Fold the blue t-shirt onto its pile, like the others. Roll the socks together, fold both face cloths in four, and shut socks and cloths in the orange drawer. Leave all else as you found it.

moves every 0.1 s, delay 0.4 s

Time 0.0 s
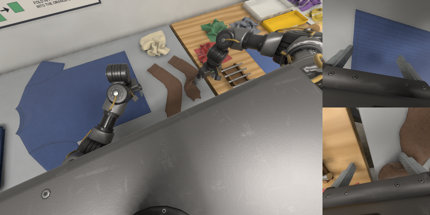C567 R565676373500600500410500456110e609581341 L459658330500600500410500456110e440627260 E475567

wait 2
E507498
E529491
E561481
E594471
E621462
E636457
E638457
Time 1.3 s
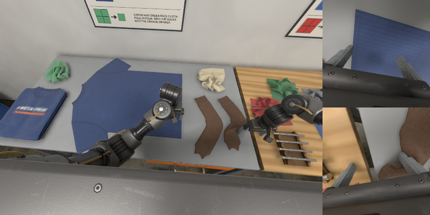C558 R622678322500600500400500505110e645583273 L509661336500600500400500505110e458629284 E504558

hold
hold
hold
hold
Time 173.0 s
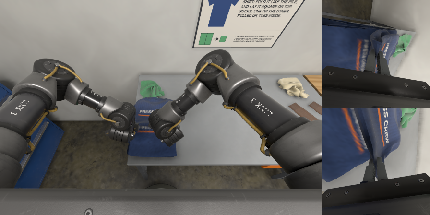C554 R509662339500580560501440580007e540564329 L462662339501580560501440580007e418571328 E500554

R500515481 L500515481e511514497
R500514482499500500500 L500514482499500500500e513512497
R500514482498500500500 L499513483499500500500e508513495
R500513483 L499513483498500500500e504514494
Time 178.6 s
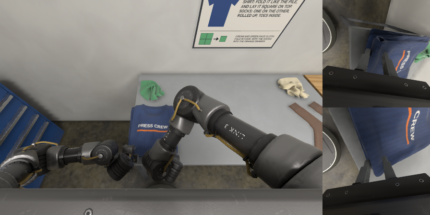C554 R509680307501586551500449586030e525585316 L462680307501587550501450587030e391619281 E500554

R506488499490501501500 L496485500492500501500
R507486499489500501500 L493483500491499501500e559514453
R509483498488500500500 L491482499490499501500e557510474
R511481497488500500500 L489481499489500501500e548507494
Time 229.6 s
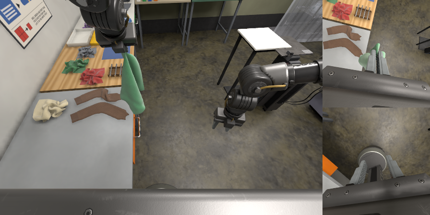C554 R569645327500600500598500479050e621544317 L464569369492579561599500513005e419488310 E500554

B545500500
B549500500
B553500500
B559500500
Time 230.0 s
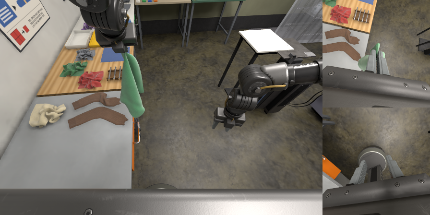C554 R569645327500600500598500479050e621544315 L464569369492579561599500513005e419488307 E500554

B562500500
B565500500
B566500500
B568500500
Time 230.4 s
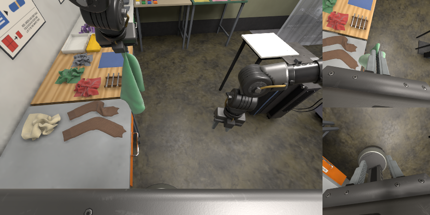C554 R569645327500600500598500479050e621544314 L464569369492579561599500513005e419488306 E500554

B570500500
B569500500
B568500500
B567500500
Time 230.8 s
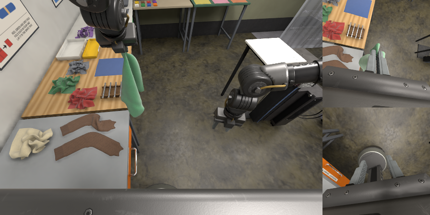C554 R569645327500600500598500479050e621544316 L464569369492579561599500513005e419488309 E500554

B565500500
B562500500
B558500500
B554500500
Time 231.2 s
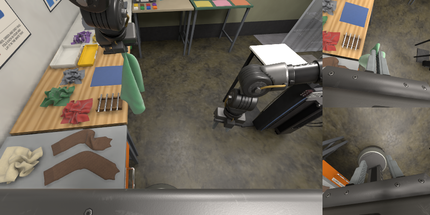C554 R569645327500600499598500479050e621544316 L464570369492579561599500513005e419488309 E500554

B549500500
B544500500
B538500500
B532500500
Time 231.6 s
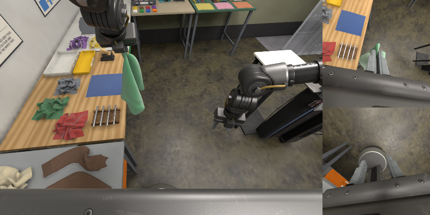C554 R569645327500600499598500479050e621544316 L464570369492579561599500513005e419488309 E500554

B526500500
B519500500
B511500500
B505500500
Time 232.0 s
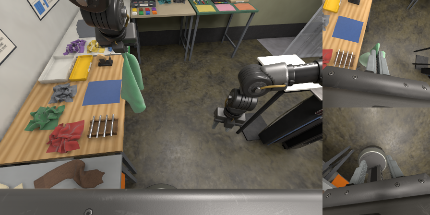C554 R569645327500600499598500479050e621544314 L464570369492579561599500513005e419488306 E500554

B501500503
B500500508
B500500515
B500500522
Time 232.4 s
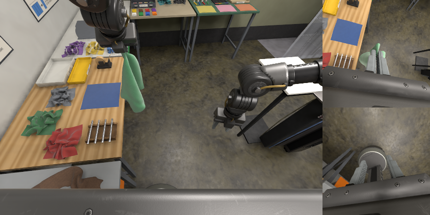C554 R569645327500600499598500479050e621544315 L464570369492579560599500513005e419487308 E500554

L498501502 B500500528
R498500501 B500500534
B499500540
L499499498 B499500545
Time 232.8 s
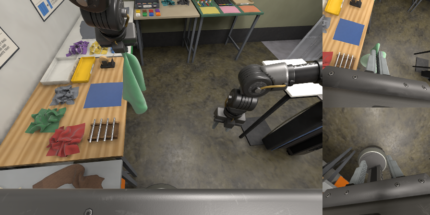C554 R569645327500600500598500479050e621544316 L464569369492579561599500513005e419488310 E500554

B500500550
L499499499500499500500 B500500555
R499500501 B500500561
B500500565
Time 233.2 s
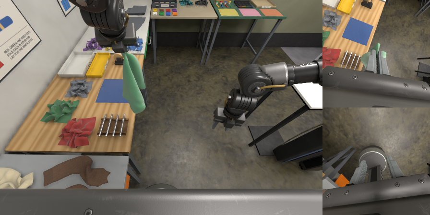C554 R569645327500600499598500479050e622544314 L464570369492579561599500513005e420488310 E500554

L498500500 B500500569
B500500573
B500500575
B500500577
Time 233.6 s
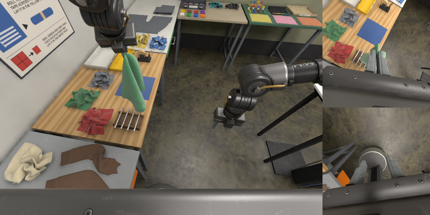C554 R569645327500600499598500479050e622544314 L464569369492579561599500513005e420487311 E500554

L500500499 B500500581
B500500582
B500500584
B500500584
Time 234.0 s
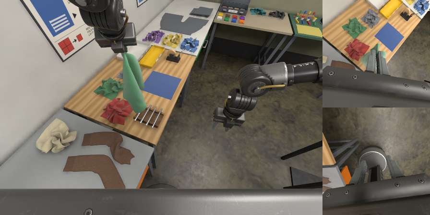C554 R569645327500600499598500479050e623544313 L464569369492579561599500513005e421488311 E500554

B500500584
B500500583
B500500583
B500500583
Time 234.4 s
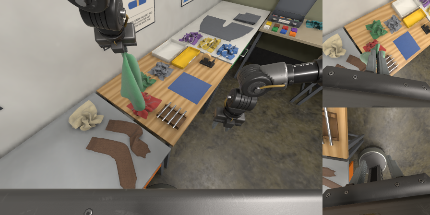C554 R569645327500600499598500479050e623544313 L464570369492579561599500513005e421488311 E500554

L500499499 B500500581
B500500578
B500500575
B500500573
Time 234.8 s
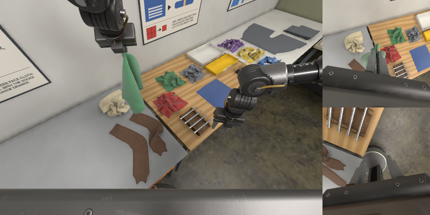C554 R569645327500600499598500479050e623544313 L464570369492579561599500513005e421488311 E500554

B500500569
B500500564
B500500559
B500500555
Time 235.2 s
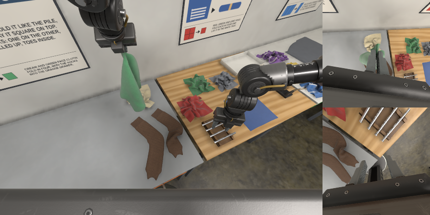C554 R569645327500600499598500479050e623544313 L464570369492579561599500513005e421488311 E500554

B500500550
L501500500 B500500544
B500500538
R501500499 B500500533
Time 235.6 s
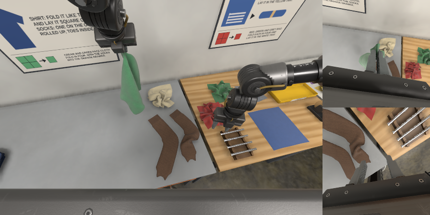C554 R569645327500600499598500479050e620544317 L464569369492579561599500513005e418488309 E500554

L501499499 B500500527
B500500521
R501500500 L501499500 B500500514
L502500500 B500500508
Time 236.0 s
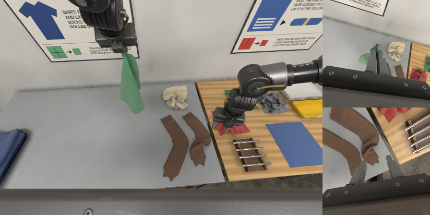C554 R569645327500600499598500479050e620544317 L464570369492579561599500513005e419488309 E500554

R501500499
hold
hold
hold
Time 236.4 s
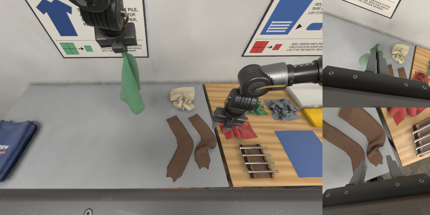C554 R569645327500600499598500479050e621544317 L464569369492579561599500513005e419488309 E500554

hold
hold
hold
hold
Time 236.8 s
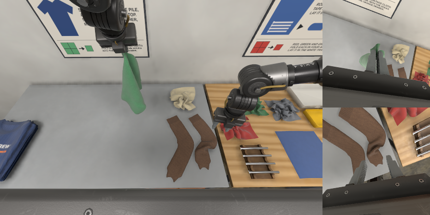C554 R569645327500600499598500479050e620544317 L464570369492579561599500513005e419488309 E500554

hold
hold
hold
hold
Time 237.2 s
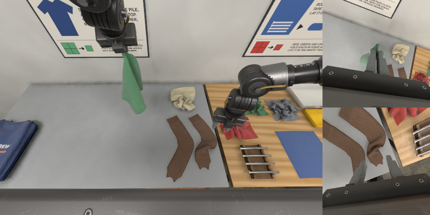C554 R569645327500600500598500479050e621544317 L465570369492579561599500513005e419488309 E500554

L491500508
L482501518501500500500
L474504527502501500500
L469507533502501500500
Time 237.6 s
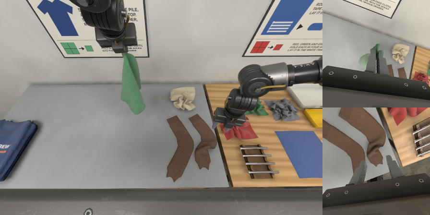C554 R569645327500600500598500479050e621544317 L464570369492579561599500513005e419488309 E500554

L468511534502501500500
L469513532502501500500
L472515529502501500500e482518505
L474516528503501500500e484518505
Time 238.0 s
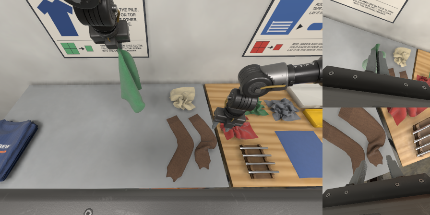C554 R569645327500600500598500479050e620544317 L456571378492578562599500512005e412491310 E500554

L476518526503501500500e484522506
L476521525503501500500e482529508
L477522524502501500500e483529507
L478523523502501500500e488525506
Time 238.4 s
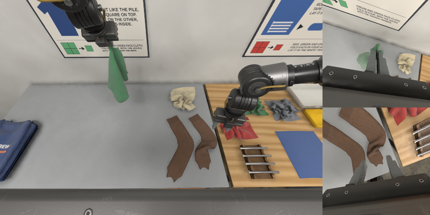C554 R569645327500600500598500479050e621544316 L444576390493577563599500511005e403499312 E500554

L480528522503502500500e489528506
L482533520503502500500e487535506
L485536516503502500500e489535506
L489537510502502500500
